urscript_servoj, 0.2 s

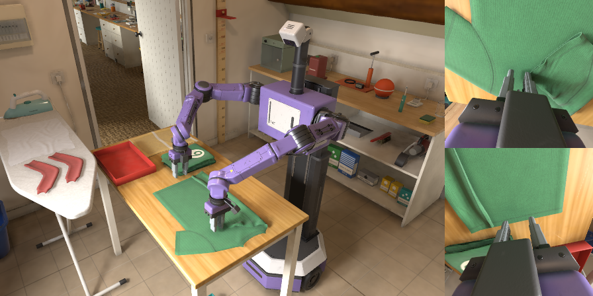R joints 100 31 70 77 -56 -88 -19, 609 -169 877, 8 0 -100, 100 -2 8, 42. L joints 105 11 38 55 -28 -71 -45, 653 172 827, 6 0 -100, -100 1 -6, 23. Torso joints 701. Base. Camera 1245 968 1763, -53 -68 -50, -79 61 0
servoj([1.7399, 0.5392, 1.2213, 1.3361, -0.9752, -1.5380, -0.3383]) # right
rq_move(142) # right
servoj([1.8316, 0.1993, 0.6694, 0.9643, -0.4920, -1.2328, -0.7788]) # left
rq_move(194) # left
set_torso([0.701])
set_base([0.000, 0.000, 0.0000])

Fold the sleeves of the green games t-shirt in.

servoj([1.8628, 0.2001, 0.6694, 0.9643, -0.4985, -1.2251, -0.7801]) # left
rq_move(167) # left
